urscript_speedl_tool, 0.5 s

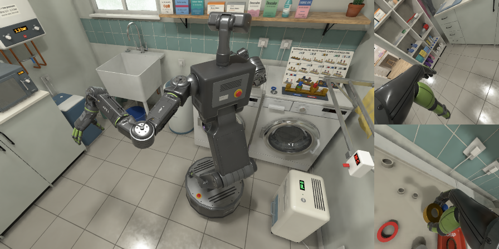R 453 780 1523, -1 100 1, 61 0 79, 46, tips 16 16 124, 24 77 125, 6 77 125, -10 41 58, -21 40 53. L -512 617 614, 1 100 0, 80 -1 60, 96, tips 15 12 123, 21 -106 124, 4 -106 125, -13 -107 122, -28 -104 102. Base. Camera 1700, -4 68 73, 100 5 0

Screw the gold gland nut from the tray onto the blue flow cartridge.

speedl(in_tool([-0.208, 0.001, -0.087, 0.00, 0.00, 0.04]), a=5) # right
rq_move(171) # right
set_thumb([0.000, 0.000, 0.000]) # right
set_index([0.000, 0.000, 0.000]) # right
set_middle([0.000, 0.000, 0.000]) # right
set_ring([-0.001, 0.002, -0.002]) # right
set_little([0.000, 0.000, 0.000]) # right
speedl(in_tool([-0.002, 0.000, -0.001, 0.00, 0.00, 0.00]), a=5) # left
rq_move(0) # left
set_thumb([0.000, 0.000, 0.000]) # left
set_index([0.000, 0.000, 0.000]) # left
set_middle([0.000, 0.000, 0.000]) # left
set_ring([0.000, 0.000, 0.000]) # left
set_little([0.000, 0.000, 0.000]) # left
set_base([0.000, 0.000, 0.000])
